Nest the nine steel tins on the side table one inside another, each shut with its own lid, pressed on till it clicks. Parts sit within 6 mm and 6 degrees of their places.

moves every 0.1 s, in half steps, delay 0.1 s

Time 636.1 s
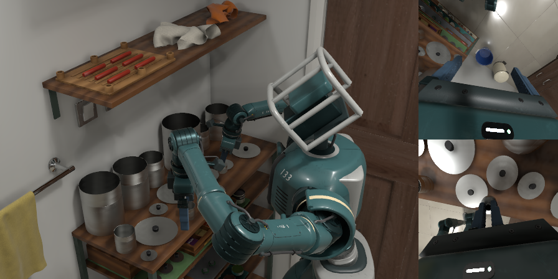C530 R503769664474596503514500599012e590716690 L480715523500600500491500400110e509678455

R440502410498478500500
R441502412498478500500
R439504412500478500500
R441504414500478502500e388478483
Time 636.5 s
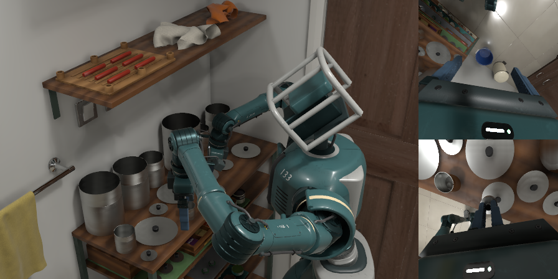C530 R491770645474597499497501600012e567712692 L480715523500600500491500400110e509678455

R444504417500478502500
R448504424498480500500
R460504440498486500500
R473504457500490500500
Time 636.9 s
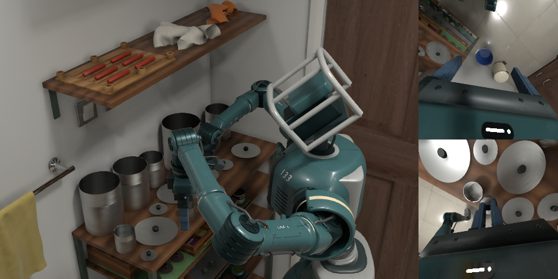C530 R479771629475597495483500598012e544708688 L480715523500600500491500400110e509678455

R486500479500494500500
R494500493
hold
hold
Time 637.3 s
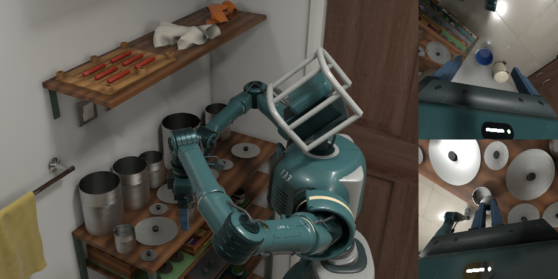C530 R476771625475597494479500598012e538708685 L480715523500600500491500400110e509678455

hold
hold
R497500495
R493502489
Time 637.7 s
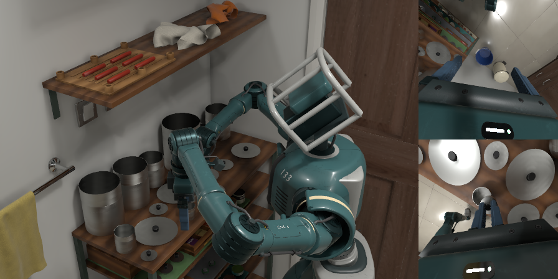C530 R476771625475597494479500598012e538708685 L480715523500600500491500400110e509678455

R490502484
R487504481
R487504481
R490504486
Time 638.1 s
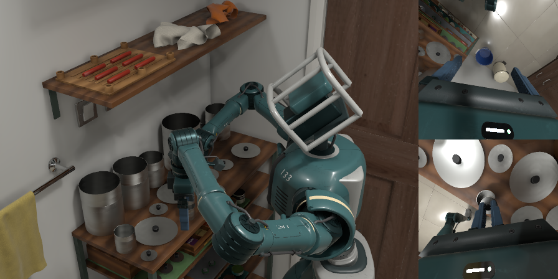C530 R474771621475597494479500598012e534708683 L480715523500600500491500400110e509678455

R494506493
R498510499
R500516500
R500522500
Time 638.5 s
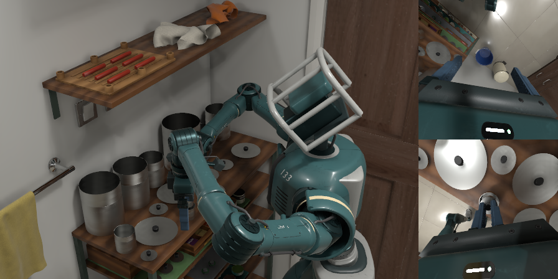C530 R473773620475597494479500598012e532708682 L480715523500600500491500400110e509678455

R502534500
R502544500
R500544500
R500538500
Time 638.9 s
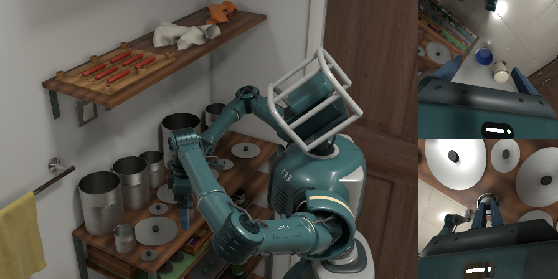C530 R473782620475597494479500598012e530712682 L480715523500600500491500400110e509678455

R500526500
R500514500
hold
hold
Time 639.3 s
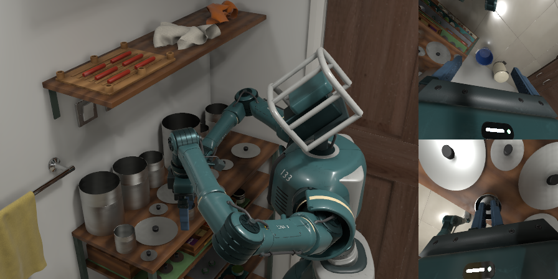C530 R473785620474597494479500598012e530713681 L481715523500600500491500400110e509678455

hold
R500504500
R500502500500500500510
R500502500500500500504
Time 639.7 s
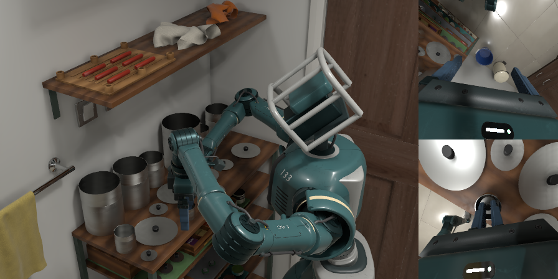C530 R473785620474597494479500598012e530713681 L481715523500600500491500400110e509678455

hold
hold
R500498500
R500480500
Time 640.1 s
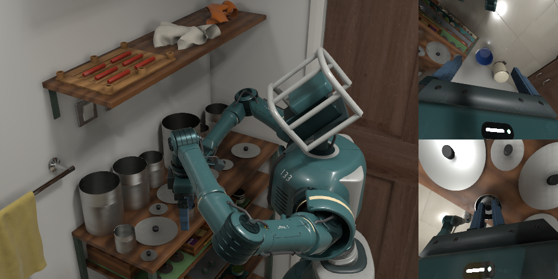C530 R473785620474597494479500598016e530713681 L480715523500600500491500400110e509678455

R497462497500498500520e502480501
R488460478499494502500e485476489
R476474454499488504500e466488478
R462490431499484504500e443498461
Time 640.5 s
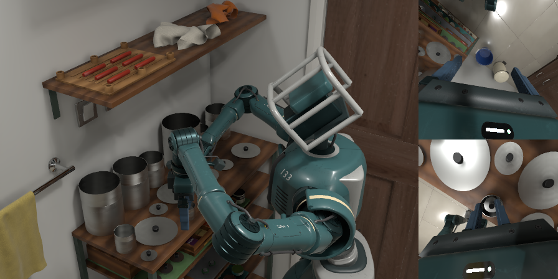C530 R472778617474596493476501597033e529710681 L481715523500600500491500400110e509678455

R454500415499480504500e431502449
R452506407498478507500e429504440
R452510407498478507500e435510438
R450510407496480507500e440510435
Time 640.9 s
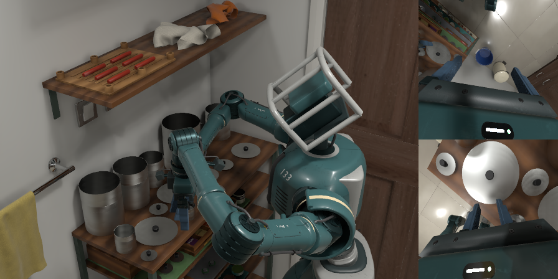C530 R462779599471595488463500593036e516710671 L480715523500600500491500400110e509678455

R450510407496480507500
R452508409496478507500
R456506414498480507500
R464506433497484505500
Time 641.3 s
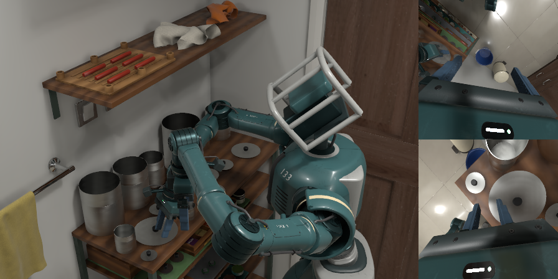C530 R452780580469593482449500586036e504713656 L480715523500600500491500400110e509678455

R474506453497490503500
R486502477499494502500
hold
hold
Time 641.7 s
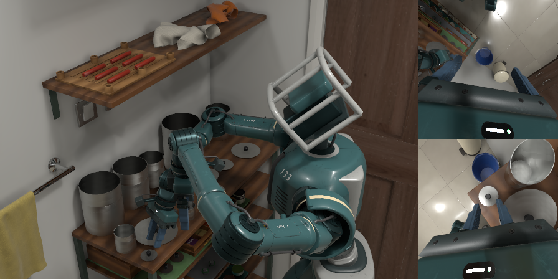C530 R447781571469593479443500582036e500715648 L480715523500600500491500400110e509678455

hold
hold
R488514493
R478530485498500500496
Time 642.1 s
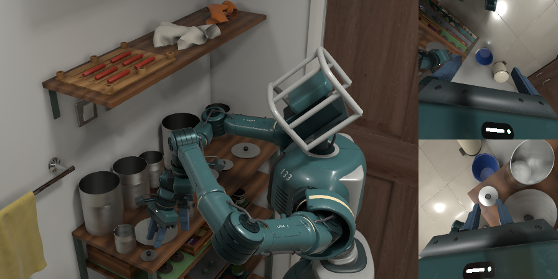C530 R447782571469593479443500582036e499715647 L481715523500600500491500400110e509678455

R478538485
R483536490500500500494
R490528494
R497520497
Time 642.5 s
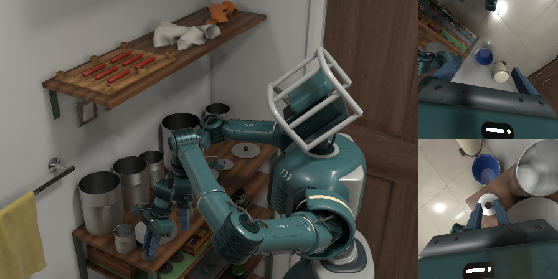C530 R443789569469593478443500582028e498719643 L480715523500600500491500400110e509678455

R500510498
hold
R500500500
R500500500500500500472
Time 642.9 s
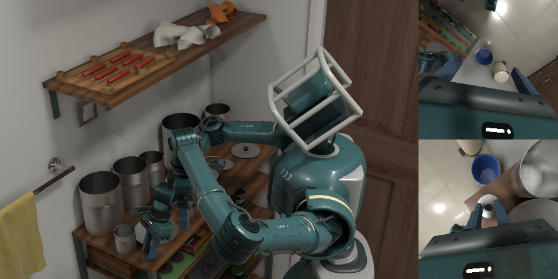C530 R443791568469593478443500582028e498721642 L480715523500600500491500400110e509678455

hold
hold
hold
hold
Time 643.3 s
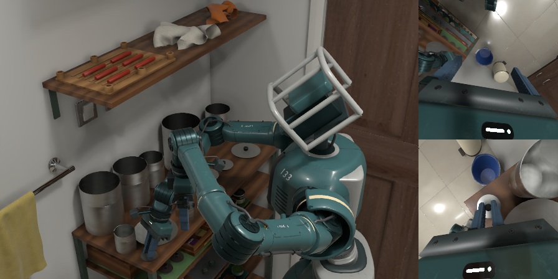C530 R443791568469593478443500582014e498721642 L480715523500600500491500400110e509678455

hold
R500498502
R503480503
R509458510500502500500e504468517
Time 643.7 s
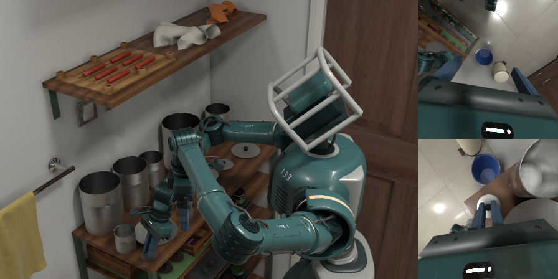C530 R443790569469593478443500582013e498721642 L480715523500600500491500400110e509678455

R524444529500504500500
R537440550500506500500
R550444566500506500500
R558452574500506500500
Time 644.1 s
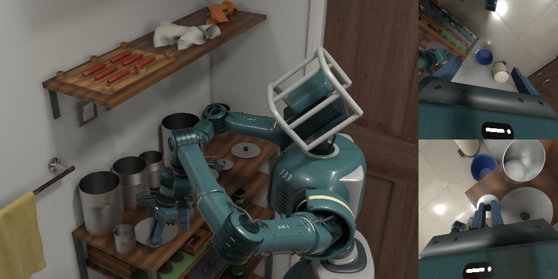C530 R449779576468592479446500584013e501714650 L480715523500600500491500400110e509678455

R563468579500506498500
R564484581500506498500
R564496583501506498500
R566504582502506500500e575496570
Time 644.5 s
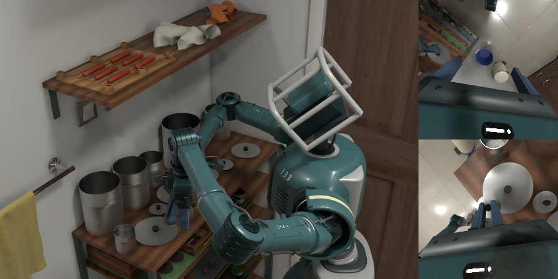C530 R462773592467592480449500586013e512710667 L480715523500600501491501400110e509678455

R564508581500506500500e580496562
R558510576500506500500e583504558
R548508560500506498500
R535508541
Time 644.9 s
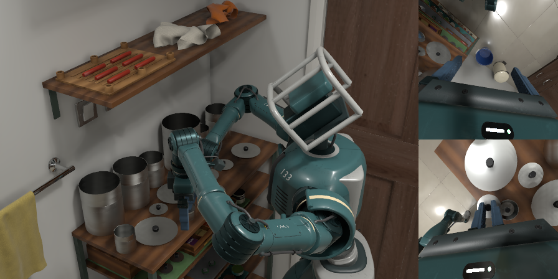C530 R476775610466592482454501589013e533710683 L481715523500600500491500400110e509678455

R518504520
R506502507
hold
hold
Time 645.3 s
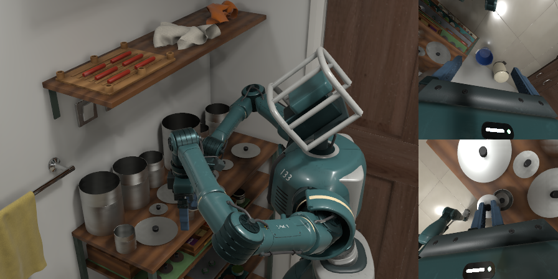C530 R478775613467592482454501589013e536711685 L480715523500600500491500400110e509678455

R491504515506500490500
R483506529511500479500
R480510534514500474500
R481514532514500476500
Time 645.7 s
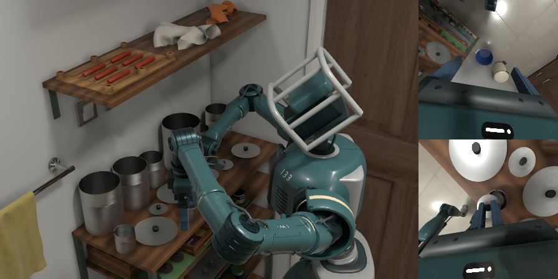C530 R476776617476596487454501589013e534710683 L480715523500600500491500400110e509678455

R486514520508500483500
R491510504
R491506496
R490504494500500502500
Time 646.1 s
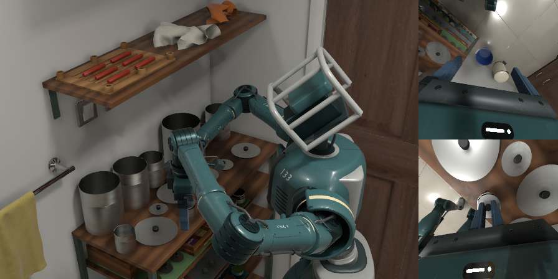C530 R473779620485599491454501589013e529709681 L480715523500600500491500400110e509678455

R495502497496500509500
R498504499490500519500
R500506502486502526500
R502506501486500528500
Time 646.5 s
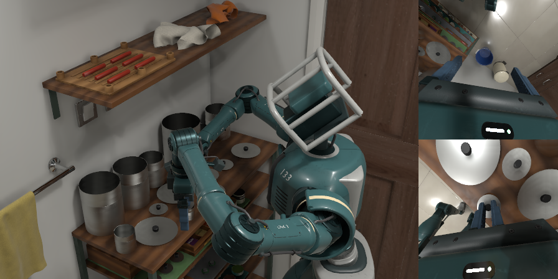C530 R472779619476596487454500589013e530711682 L480715523500600500491500400110e509678455

R502506500490500519500
hold
hold
R500506500
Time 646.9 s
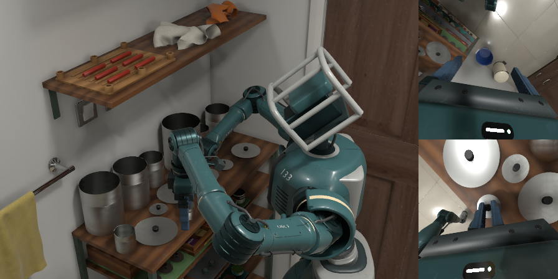C530 R472780619466592482455500589013e537713685 L481715523500600500491500400110e509678455

R498510500501500498500
R498514500
R498516500
R500516500
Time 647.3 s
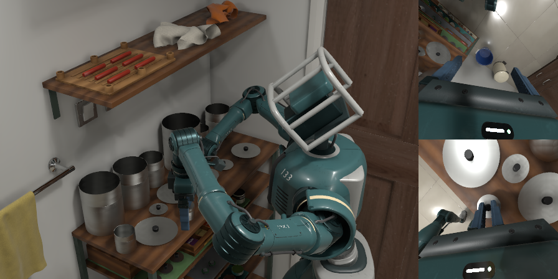C530 R472780619466592483455500589013e537713685 L481715523500600500491500400110e509678455

hold
R500506500
R500496500
R498476499
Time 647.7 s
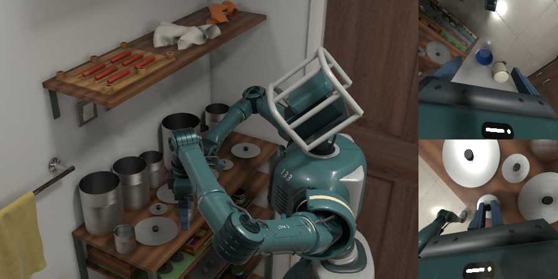C530 R472780619466592483455500589013e537713685 L481715523500600500491500400110e509678455

R493452496500500500500e500478500
R477434481500502500500e476470487
R458428463500506500500e455466476
R440430449500508500500
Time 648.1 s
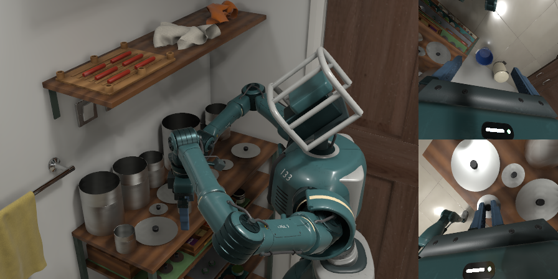C530 R469770617466593483456500590013e536709684 L481715523500600500491500400110e509678455

R430438441500506500500
R422454435500506500500
R418470430500506502500
R416488428500506502500
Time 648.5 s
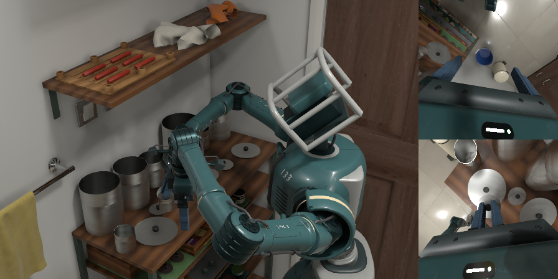C530 R454758604466593485460501592013e520703674 L480715523500600500491500400110e509678455

R414500429499506502500
R417510432499508502500
R422512435500506502500e445502415
R440510449500504502500
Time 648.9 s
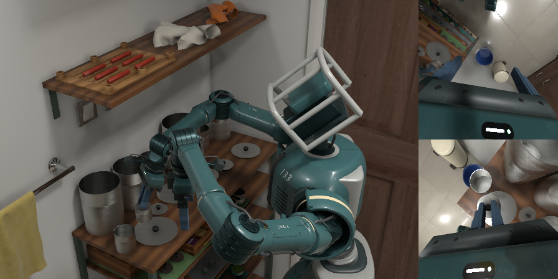C530 R436758589465593486465501594013e505703657 L480715523500600500491500400110e509678455

R456506466500504502500
R478504485
hold
R500500500
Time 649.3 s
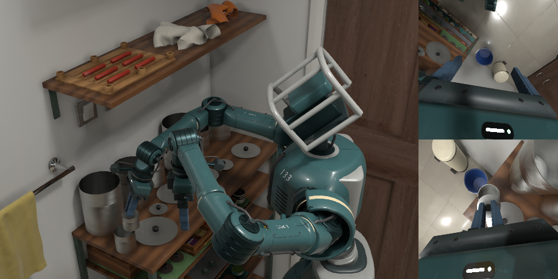C530 R429759583464592487467500594013e499704645 L480715523500600500491500400110e509678455

hold
R498500500
R494502500
R489502497
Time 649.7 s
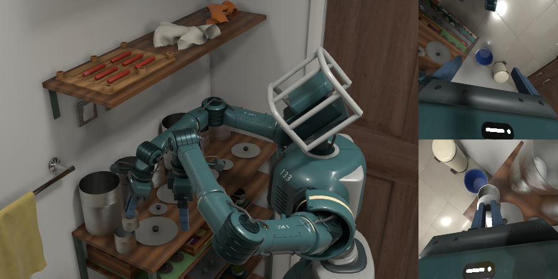C530 R428759583464592487467500594013e499704645 L480715523500600500491500400110e509678455

R482502494
R477502491
R478502493
R484502494
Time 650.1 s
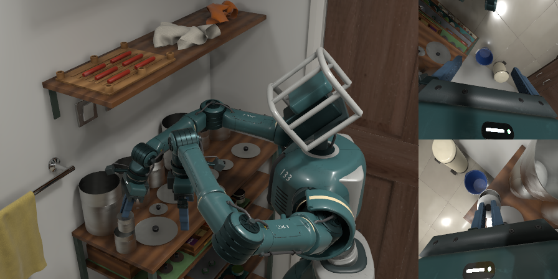C530 R424760581464592487467500594013e498705642 L480715523500600500491500400110e509678455

R491506498
R498510499
R500516500
R500522500
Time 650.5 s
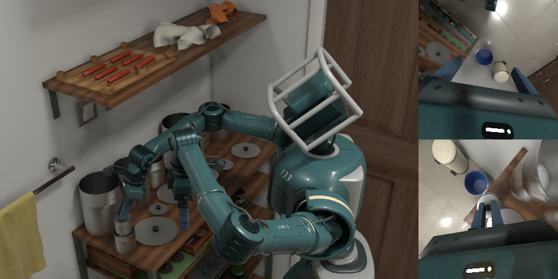C530 R423762581464592487467500594013e497706640 L480715523500600500491500400110e509678455

R500532500
R500540500
R500550500
R500556500
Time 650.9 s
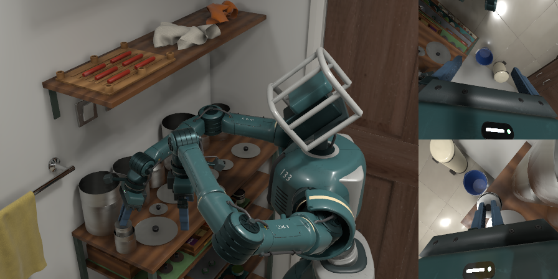C530 R423769581464592487467500594013e496709639 L480715523500600500491500400110e509678455

R500548500
R500536500
R500522500
R500512502
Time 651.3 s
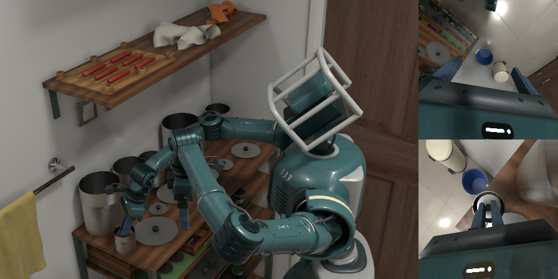C530 R423778581464592487467500594013e496714639 L480715523500600500491500400110e509678455

R500504502
R500504502
hold
hold
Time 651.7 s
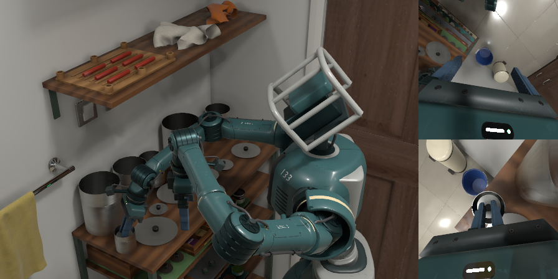C530 R423779581463592487467500594013e496715639 L481715523500600500491500400110e509678455

hold
R500502500500500498510
R500502500500500498507
hold
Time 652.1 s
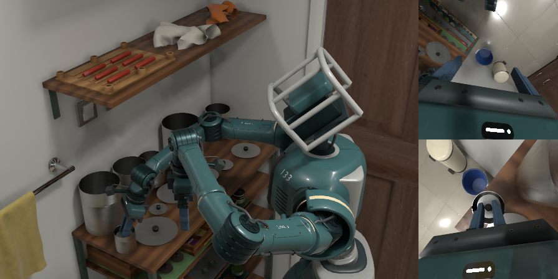C530 R423779581464592487467501594022e496715639 L481715523500600500491500400110e509678455

hold
R500498502
R500480502
R501460506500500500516
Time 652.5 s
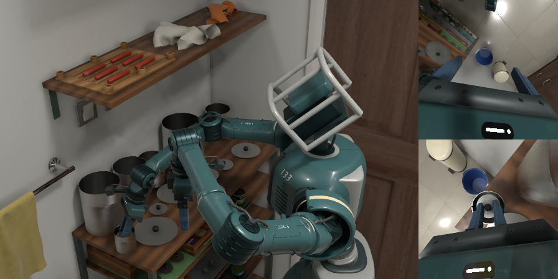C530 R423779581464593487467500594020e496715639 L480715523500600500491500400110e509678455

R515460525499502502500
R529476550499504504500
R541494574498506507500
R551506586498506507500
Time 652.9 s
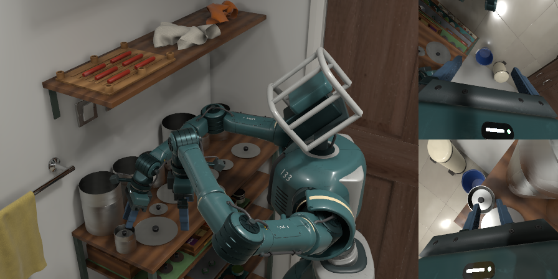C530 R428772590461591487469500595036e501711651 L480715523500600500491500400110e509678455

R554516592498506507500e558498591
R552518592498506507500e565498585
R555522593498508507500e570500579
R554522592499508504500e574508574
